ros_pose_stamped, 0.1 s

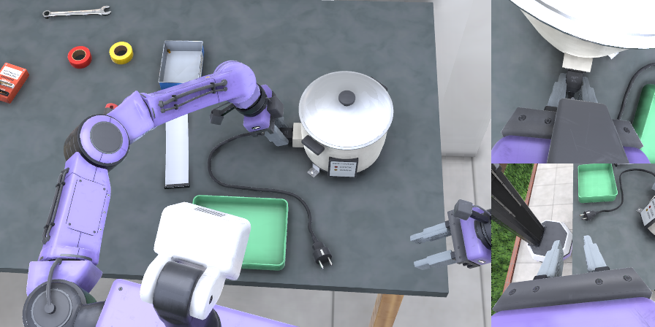R 395 -273 941, -22 74 -64, 94 33 6, 38. L 646 59 818, 8 -42 -90, -98 -20 0, 26. Camera -172 -189 2200, 46 19 -87, 28 -96 -6
right_pose: {position: {x: 0.3955, y: -0.2734, z: 0.9413}, orientation: {x: -0.515, y: -0.744, z: -0.268, w: 0.330}}
right_gripper: {position: 0.0380}
left_pose: {position: {x: 0.6456, y: 0.0590, z: 0.8180}, orientation: {x: 0.757, y: -0.615, z: 0.169, w: 0.141}}
left_gripper: {position: 0.0257}

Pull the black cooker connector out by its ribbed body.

right_pose: {position: {x: 0.3941, y: -0.2714, z: 0.9425}, orientation: {x: -0.515, y: -0.745, z: -0.267, w: 0.329}}
left_pose: {position: {x: 0.6408, y: 0.0813, z: 0.8188}, orientation: {x: 0.757, y: -0.617, z: 0.166, w: 0.139}}
left_gripper: {position: 0.0000}
